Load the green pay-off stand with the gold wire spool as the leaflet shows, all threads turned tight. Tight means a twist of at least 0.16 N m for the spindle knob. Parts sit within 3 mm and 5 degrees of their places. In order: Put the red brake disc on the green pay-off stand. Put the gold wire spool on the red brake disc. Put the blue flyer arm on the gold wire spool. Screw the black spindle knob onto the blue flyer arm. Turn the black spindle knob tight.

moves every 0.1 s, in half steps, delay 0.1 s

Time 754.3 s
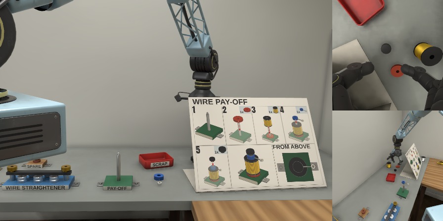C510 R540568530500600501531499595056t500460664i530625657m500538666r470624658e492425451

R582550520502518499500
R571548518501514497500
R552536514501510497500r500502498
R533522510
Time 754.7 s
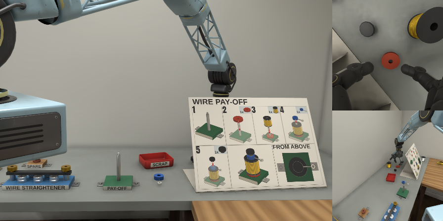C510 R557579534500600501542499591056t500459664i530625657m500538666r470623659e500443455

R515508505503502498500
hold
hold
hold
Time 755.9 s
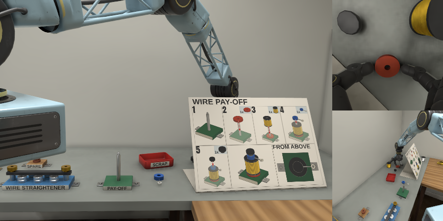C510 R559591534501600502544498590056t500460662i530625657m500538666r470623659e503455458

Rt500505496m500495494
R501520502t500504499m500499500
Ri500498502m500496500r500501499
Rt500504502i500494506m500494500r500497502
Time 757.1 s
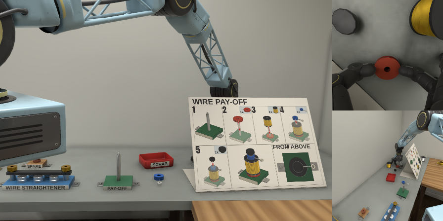C510 R560592535502600504544496590045t500464657i530612667m500532660r470612667e503455458

Rt500502500i500496503
R499506498t500503500i500497502m500496499r500497501
R499502498i500498501m500495498r500497502
Rt500504499i500496502m500494498r500494504
R499500498i500494504r500492505
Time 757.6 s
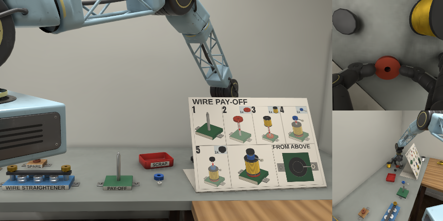C510 R560592535502600504544496590046t500465658i530611668m500533660r470611667e503455458

R499498498i500492505
R498498497i500492505r500493504
R498496497r500493504
R499490498i500494503r500493504
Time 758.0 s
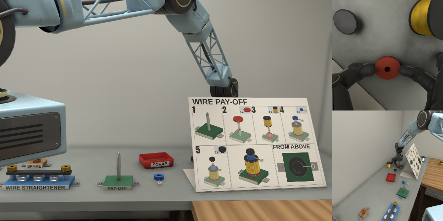C510 R560591535502600504544496590045t500465658i530607670m500533660r470606670e503454458

R499486498
R500482500i500496502r500495502
R500486500i500497502
hold
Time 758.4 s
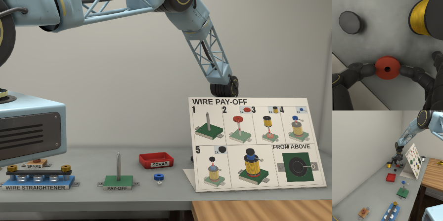C510 R559589535502600503544497590045t500465658i530601673m500533660r470599674e502452457

hold
R500476500
R494450499
R482422495
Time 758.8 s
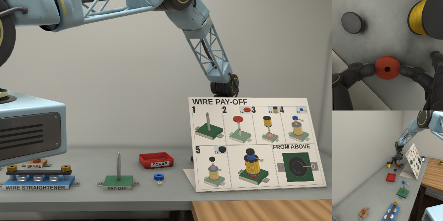C510 R559587535501600502544497590045t500465658i530599675m500533660r470598675e502451457

R466412491498498501500
R442414488498496501500
R421428482498492501500
R406448480498490501500
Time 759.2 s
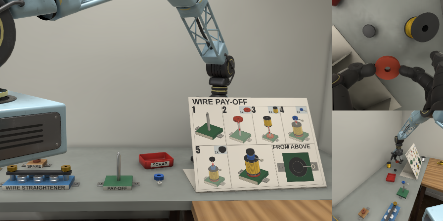C510 R552570533501600503542497590045t500465658i530599675m500533660r470598675e497435453

R401464476498490501500
R397478469498488501500
R396484465498486501500
R397488459498484501500
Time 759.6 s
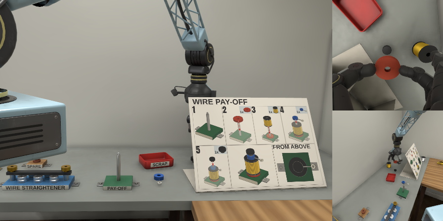C510 R532561528501600503535497594045t500465658i530599675m500533660r470598675e486418449

R400492455498484501500
R403494446498484501500
R408496438499484503500
R417494430499482503500i500501499m500496499r500501500
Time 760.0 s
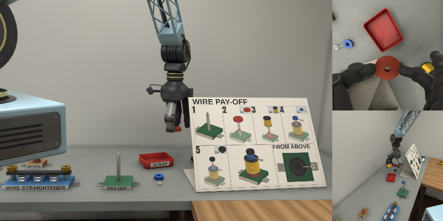C510 R510559518501600502524497597045t500465658i530599675m500533660r470598675e476406445

R424494423498482501500t500503499i500504498m500497499r500504498
R428494418500482500500t500502499i500507496r500508496
R432494413498484501500i500510494m500498500r500510495
R440492408498484501500t500501500i500510493r500511494
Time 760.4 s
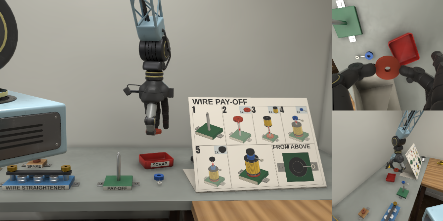C510 R493558502501600503511497599046t500465658i530602673m500533660r470601673e469395437

R446490406498484501500i500510493r500509494
R448492409498484501500i500508494m500498499r500508494
R452494419498486501500i500507495m500497499r500507495
R464496440498490501500t500504499i500502499m500493498r500502498
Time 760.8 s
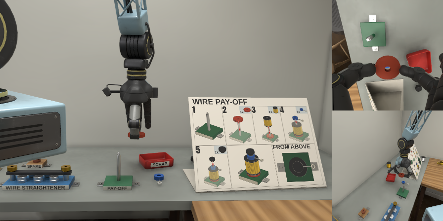C510 R481557483501600503499497600046t500465658i530613665m500534661r470613666e464386427

R477496460498492501500t500505498i500495504m500491497r500493505
R488498482i500492505m500491497
R496500493i500492505m500493498r500492505
Rt500503499i500492505m500495499r500492505
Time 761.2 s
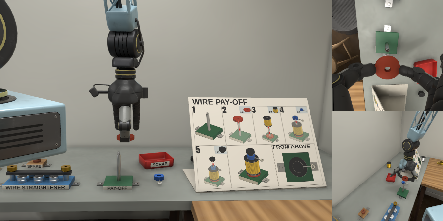C510 R475556473500600503493497600045t500465658i530612667m500533660r470611667e461383423

Ri500494504m500497499r500493504
R498502501t500502499i500497502m500498499r500498501
R487516499t500501500i500504498r500504497
R476530499501500502500i500508495m500498499r500509495
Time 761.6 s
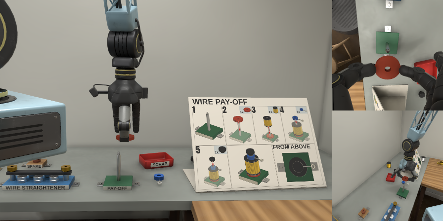C510 R475556473500600503493497600045t500465658i530604671m500534661r470604672e461383423

R476538499i500509494r500510494
R483540499i500508494m500498499r500508494
R490536499t500503499i500506496m500495498r500505496
R497530499t500504498i500499501m500492497r500498501
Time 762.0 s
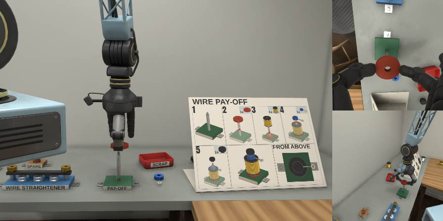C510 R470564473499600503493497600046t500465658i530613666m500534661r470614666e462387430

R502526499t500505498i500492505m500491497r500492505
R502528499t500506498i500492505
R500538500t500504499i500492505m500494499r500492505
R500548500i500493504m500495499r500493504
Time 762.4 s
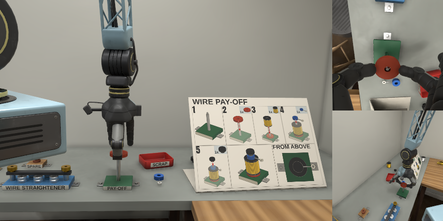C510 R470570473499600503493497600044t500465658i530609668m500533660r470609668e463391435

R500558500t500503499i500495503m500496499r500496503
R500562500t500502499i500501500m500497499r500501499
R500554500i500506496r500506496
R500542500t500502500i500509495r500509495
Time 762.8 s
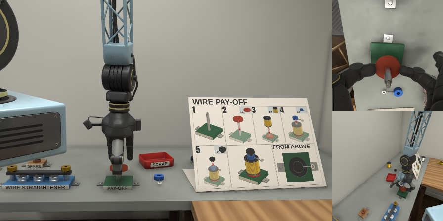C510 R470582473499600503493497600045t500465658i530604671m500533661r470604671e465400445

R500528500i500509494m500497499r500509494
R500520500t500501500i500505497m500498500r500505497
R500510500i500497501m500499500r500497501
R500502500t500500499i500494504m500501500r500494504
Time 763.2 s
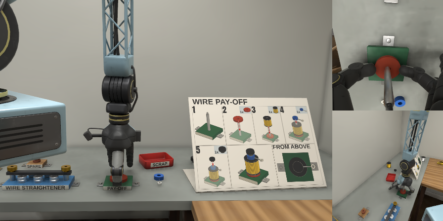C510 R470589473499600503493497600046t500465658i530614666m500533661r470614665e466406451

R500498500t500499500
R500496500m500501500r500497502
Rt500499500m500501501
Rt500496502m500503504
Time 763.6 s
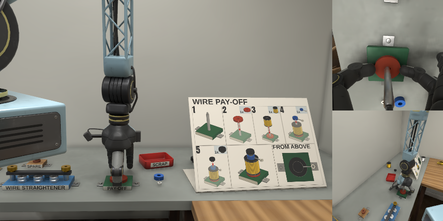C510 R470589473499600503493497600048t500464658i530608669m500534661r470608669e466406451

Rt500494506i500505496m500505506r500506496
Rt500496506i500511492m500503504r500511492
R502496499t500498503i500512492m500502502r500511492
R501480497t500492508i500510493m500505506r500509494
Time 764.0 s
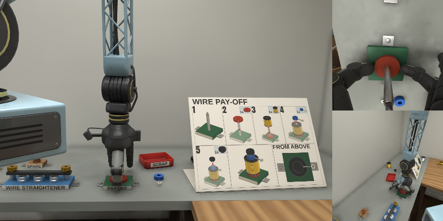C510 R470588473499600503493497600053t500461661i530612666m500537665r470612666e465405450

R499458498t500490510i500506495m500508510r500506496
R500432500t500494508i500503497m500506508r500505496
R500418500i500502498
R500428500t500501502i500505496
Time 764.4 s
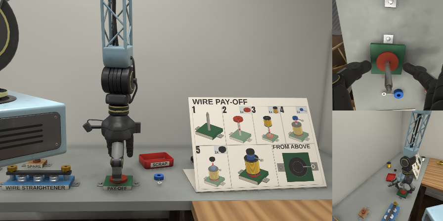C510 R470580473499600503493497600070t500452671i530621660m500545674r470622659e464398444

R500450500500498500500
R503474501498492501500i500503497r500501499
R507486503500484500500
R517488508500476500500
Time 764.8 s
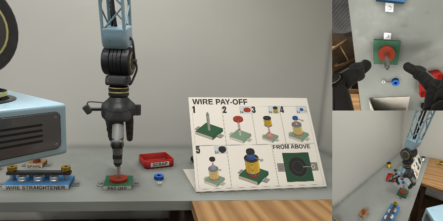C510 R470568473499600503490497599070t500452673i530625657m500545675r470624657e463390434

R526488514499468498500
R539490527499464498500
R547494539500464500500
R553496556502464499500
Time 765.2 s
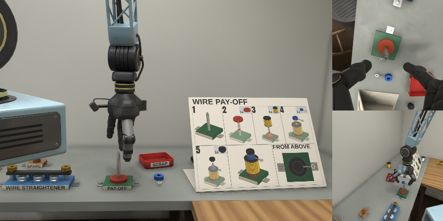C510 R475566476500600503468497595069t500453673i530624657m500545675r470625657e467390431

R557496570502464499500
R556498583502464499500
R556500590502466499500
R552502595502468499500
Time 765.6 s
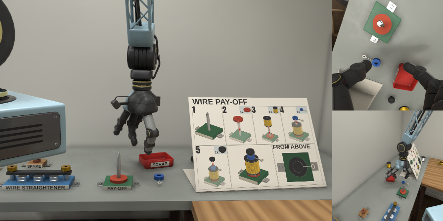C510 R487565491499600503444497583069t500453673i530624657m500545675r470625657e479396431

R549500597502468499500
R546500597503470498500
R548500595503472498500
R552500595503472498500
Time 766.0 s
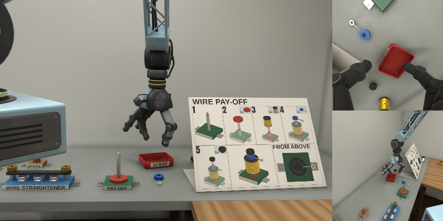C510 R498565511499600503426497567069t500453673i530624657m500545675r470625657e489407436

R555500593502470499500
R562500588502470499500
R568500582503470498500
R576502577503470498500
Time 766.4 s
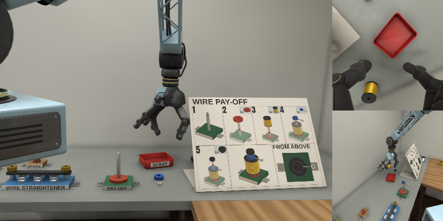C510 R510565531499600503413497549069t500453673i530624657m500545675r470625657e497420442

R582504571503472498500
R586506566503472498500
R587510561503470498500
R584512555503472498500
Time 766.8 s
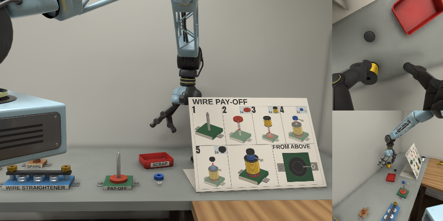C510 R527566546498600504404497529069t500453673i530624657m500545675r470625657e505437447

R575514554503476498500
R554510543502482499500
R533508529502488499500
R514504515
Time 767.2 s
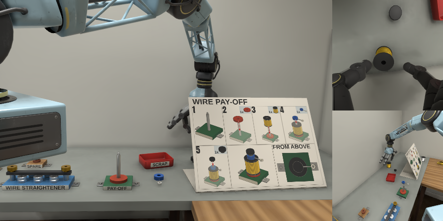C510 R542568557497600505401497511069t500453673i530624657m500545675r470625657e508456453

R505502504
hold
hold
R498510501496500500500
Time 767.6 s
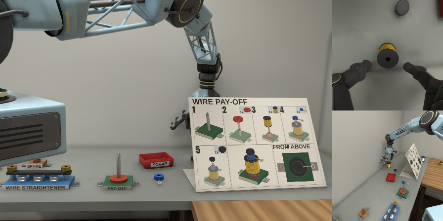C510 R544569559498600505400497509069t500453673i530624657m500545675r470625657e508459455

R497524502491500501500
R495536503493500500500
R496538500
R499538498499500498500
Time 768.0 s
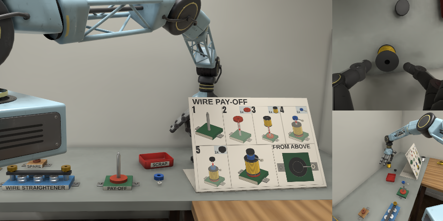C510 R544573559497600501400497509069t500453673i530624657m500545675r470625657e506464458

R500542500t500502497m500498497
R498538501t500506492m500494492
R499528498t500509487m500491487
R500512500t500510488m500490489
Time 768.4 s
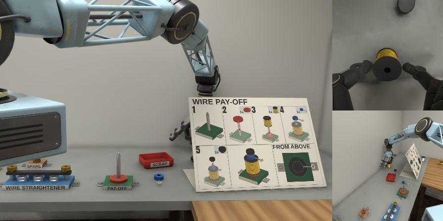C510 R544582559498600500400498509063t500456670i530624657m500542671r470625657e506469460

Rt500509491m500496493
Rt500504499m500496497
Rt500500507i500498502m500495499r500498502
Rt500499509i500493506m500487497r500493506
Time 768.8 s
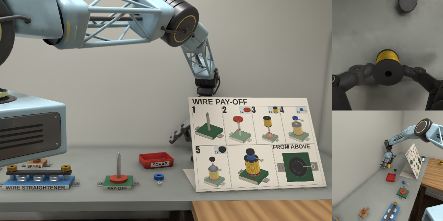C510 R544583559498600500400498509048t500465659i530624657m500536661r470625657e506471460

Rt500505506m500482495r500493506
R502500499t500507501i500492506m500485495r500492506
Rt500512495i500492506m500483492r500492506
Rt500514487i500492506m500483493r500492506
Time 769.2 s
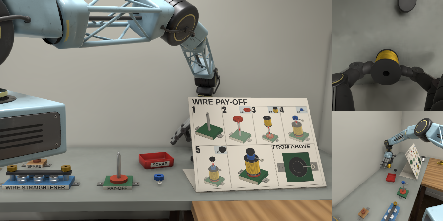C510 R544583560498600501400498509047t500462667i530618663m500531661r470618663e505470460

Ri500492505r500492505
R502498499t500513489i500492505r500492505
R500482500t500512492i500492505r500492505
R498472497500502500500i500492505r500492505
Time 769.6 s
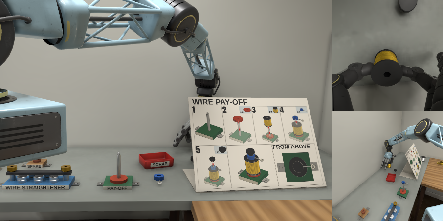C510 R544584559498600500400498509046t500462661i530608670m500531661r470608669e506471460

R482462483500510500500t500511495i500492504r500492505
R467458467500516500500e514424467
R449458450500518500500e512404459
R438460438499516503500t500512496i500496501r500499500
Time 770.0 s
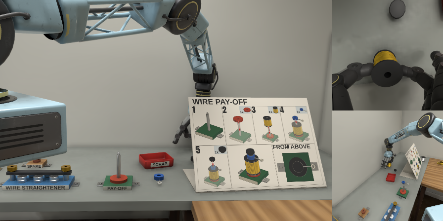C510 R540578556498600501401498515046t500462660i530598675m500531661r470599675e507461456

R427462431499516503500
R426464426498516501500
R423466426498516501500r500498501
R423466426498516501500
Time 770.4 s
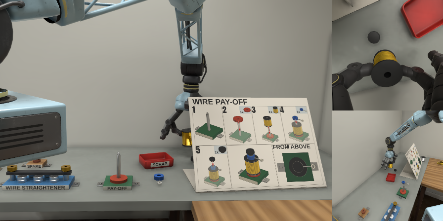C510 R526570542498600501404498527046t500462660i530594676m500531661r470598675e506438447

R427466424498516501500
R429466424499516503500
R429466424499516503500
R430466421498516501500
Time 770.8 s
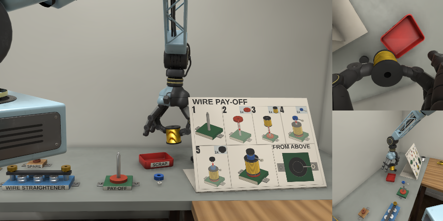C510 R510564526498600502408498539046t500462660i530594676m500531661r470596676e499419439

R432464420498514501500
R433464419498514501500
R437466417498516501500
R438468416498516501500
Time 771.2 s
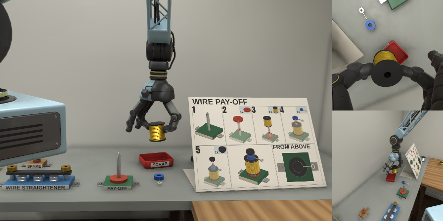C510 R495557509499600502413498549046t500462660i530594676m500531661r470596676e490403430

R440468415497516502500
R442468414497514502500
R446470416498514501500
R450472423498514501500
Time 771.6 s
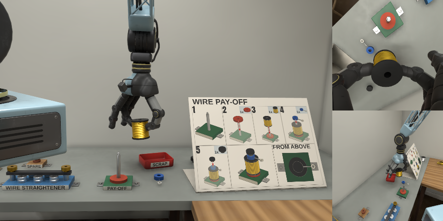C510 R482551491498600502419498559046t500462660i530594676m500531661r470596676e479390421

R462476441498510501500
R475484461498506501500
R487492480
hold
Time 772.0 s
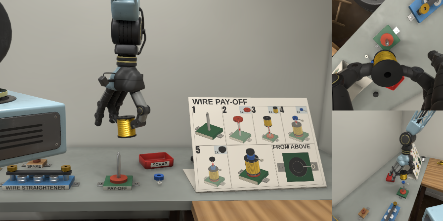C510 R474547478499600502424498565046t500462660i530594676m500531661r470596676e470382413

R500496500
hold
R500498500
R493510493503500505500
